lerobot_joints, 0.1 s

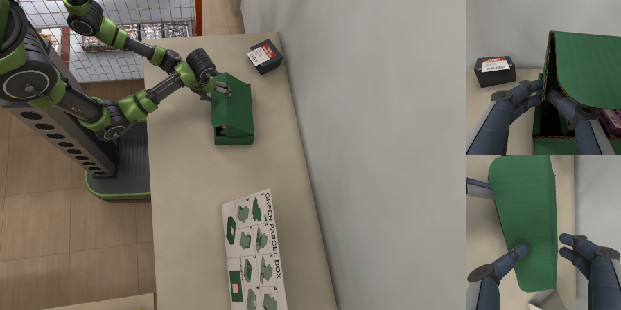R joints -30 7 99 2 -110 31, 522 -12 998, 59 0 -81, 81 -1 59, 45, tips 0 -31 145, 12 32 146, -12 31 146. L joints -9 -11 71 118 -38 -34, 541 109 911, 98 -2 -17, -2 -100 -2, 0, tips 0 8 145, 12 -7 146, -12 -8 142. Torso joints 788. Base. Camera 446 -613 2103, 10 31 -95, 100 -5 8
{"right_j1.pos": -29.6, "right_j2.pos": 6.9, "right_j3.pos": 99.3, "right_j4.pos": 2.3, "right_j5.pos": -109.6, "right_j6.pos": 30.6, "right_grip.pos": 36, "right_thumb_x.pos": 0.0, "right_thumb_y.pos": -30.7, "right_thumb_z.pos": 145.1, "right_index_x.pos": 11.5, "right_index_y.pos": 31.6, "right_index_z.pos": 146.1, "right_middle_x.pos": -11.5, "right_middle_y.pos": 31.3, "right_middle_z.pos": 146.3, "left_j1.pos": -8.8, "left_j2.pos": -10.9, "left_j3.pos": 71.1, "left_j4.pos": 118.4, "left_j5.pos": -37.5, "left_j6.pos": -34.0, "left_grip.pos": 0, "left_thumb_x.pos": 0.0, "left_thumb_y.pos": 7.6, "left_thumb_z.pos": 145.0, "left_index_x.pos": 11.5, "left_index_y.pos": -7.2, "left_index_z.pos": 146.5, "left_middle_x.pos": -11.5, "left_middle_y.pos": -8.0, "left_middle_z.pos": 142.2, "t1.pos": 787.6, "forward.pos": 0.0, "left.pos": 0.0, "turn_left.pos": 0.0}

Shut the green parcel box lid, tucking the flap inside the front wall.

{"right_j1.pos": -29.6, "right_j2.pos": 6.6, "right_j3.pos": 99.7, "right_j4.pos": 2.1, "right_j5.pos": -109.6, "right_j6.pos": 30.6, "right_grip.pos": 43, "right_thumb_x.pos": 0.0, "right_thumb_y.pos": -38.6, "right_thumb_z.pos": 146.6, "right_index_x.pos": 11.5, "right_index_y.pos": 33.3, "right_index_z.pos": 146.3, "right_middle_x.pos": -11.5, "right_middle_y.pos": 33.1, "right_middle_z.pos": 146.4, "left_j1.pos": -8.8, "left_j2.pos": -11.1, "left_j3.pos": 71.2, "left_j4.pos": 118.2, "left_j5.pos": -37.4, "left_j6.pos": -33.9, "left_grip.pos": 0, "left_thumb_x.pos": 0.0, "left_thumb_y.pos": -3.0, "left_thumb_z.pos": 139.2, "left_index_x.pos": 11.5, "left_index_y.pos": 6.0, "left_index_z.pos": 140.4, "left_middle_x.pos": -11.5, "left_middle_y.pos": -3.0, "left_middle_z.pos": 139.8, "t1.pos": 787.5, "forward.pos": 0.0, "left.pos": 0.0, "turn_left.pos": 0.0}
